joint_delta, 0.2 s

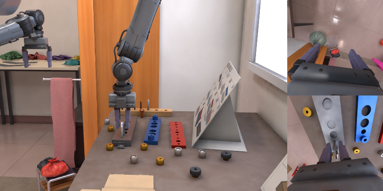R joints 32 92 -103 117 -21 -24 -75, 131 -462 69, 0 0 -100, -11 -99 0, 26. L joints 26 -13 -42 86 21 -115 25, 457 -76 249, 0 0 -100, 0 100 0, 94. Torso joints 561. Base. Camera -973 -480 466, 97 -5 -25, -5 -100 0

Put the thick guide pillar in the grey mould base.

R501512503512496499500500 B500500500
